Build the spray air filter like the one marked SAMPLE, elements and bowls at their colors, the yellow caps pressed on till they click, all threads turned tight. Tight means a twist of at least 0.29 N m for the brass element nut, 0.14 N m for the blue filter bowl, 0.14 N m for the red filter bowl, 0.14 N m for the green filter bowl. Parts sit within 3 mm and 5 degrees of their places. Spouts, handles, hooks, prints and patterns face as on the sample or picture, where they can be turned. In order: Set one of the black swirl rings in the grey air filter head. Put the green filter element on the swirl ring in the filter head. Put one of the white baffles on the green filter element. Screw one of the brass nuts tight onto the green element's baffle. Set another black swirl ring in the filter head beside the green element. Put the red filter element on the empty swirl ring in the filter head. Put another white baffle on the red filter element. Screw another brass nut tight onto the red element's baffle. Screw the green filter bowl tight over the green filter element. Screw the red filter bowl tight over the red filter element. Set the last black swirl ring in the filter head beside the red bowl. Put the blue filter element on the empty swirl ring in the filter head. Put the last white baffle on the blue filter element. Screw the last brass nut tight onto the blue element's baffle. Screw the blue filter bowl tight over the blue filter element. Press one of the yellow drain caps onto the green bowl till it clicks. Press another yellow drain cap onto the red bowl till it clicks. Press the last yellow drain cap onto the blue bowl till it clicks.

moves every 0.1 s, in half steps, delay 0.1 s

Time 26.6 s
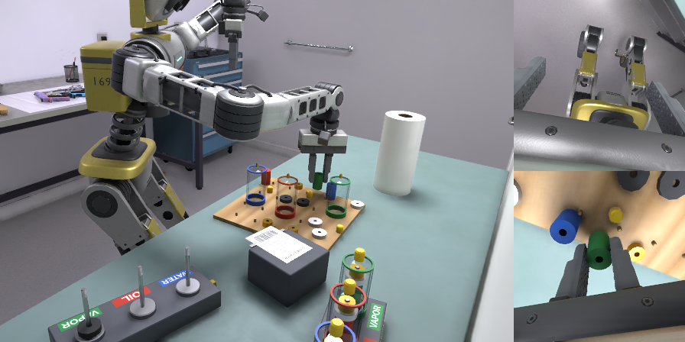C523 R544605488500600500400500491024e494550435 L485550564500600500501500400110e482508635

R470412457
R459428442
R448450428500498500500
R441466420
R438480417
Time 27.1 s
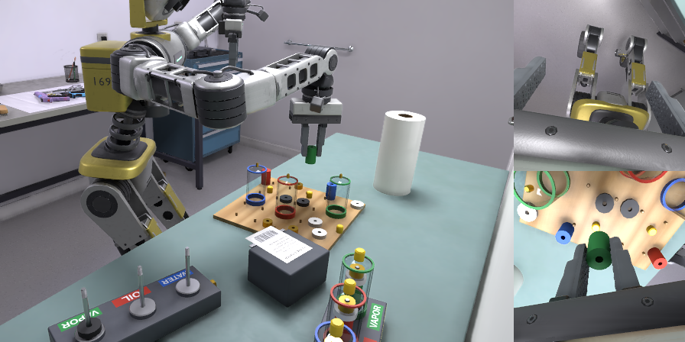C523 R533585474501600500401501489024e481543421 L485550564500600500501500400110e482508635

R438490415499498503500
R437496413
R437496413
R438496415
R440496414500498500500
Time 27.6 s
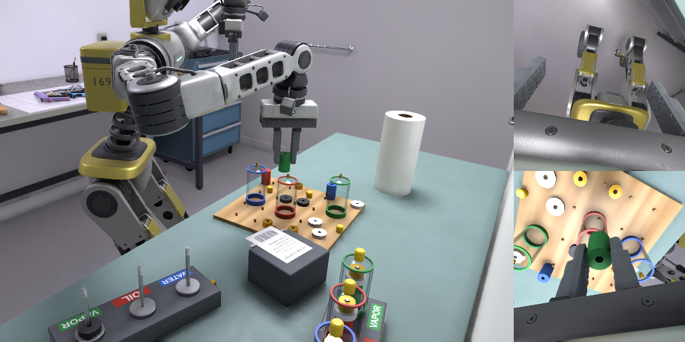C523 R516583450500600500401500488024e456543408 L485550564500600500501500400110e482508635

R440496414
R438496415
R437496413501498502500
R437496413
R438496415498498501500e416500505
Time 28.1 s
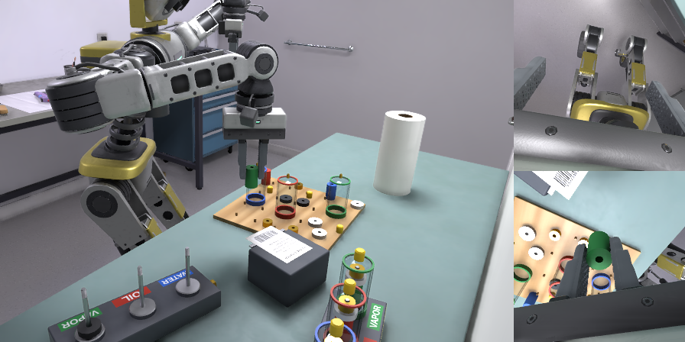C523 R498581426500600501401500486024e428541405 L485550564500600500501500400110e482508635

R438496415e426504511
R437496413e429506514
R437498413
R438498415500498500500
R438496415e452482519
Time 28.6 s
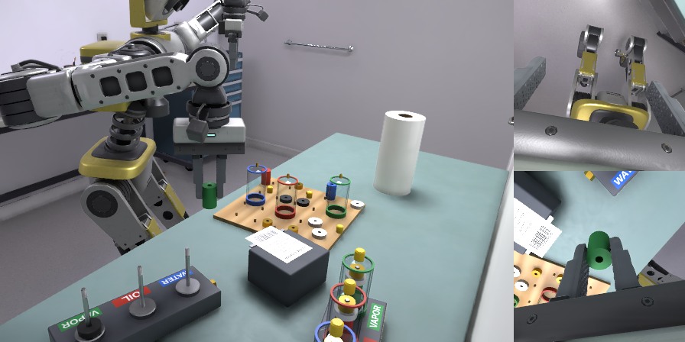C523 R481581402500600500401500485024e409541409 L485550564500600500501500400110e482508635

R438494415
R440494414498498501500e471482513
R439496412e478478511
R438500415e484480509
R438502415500498500500e493492504
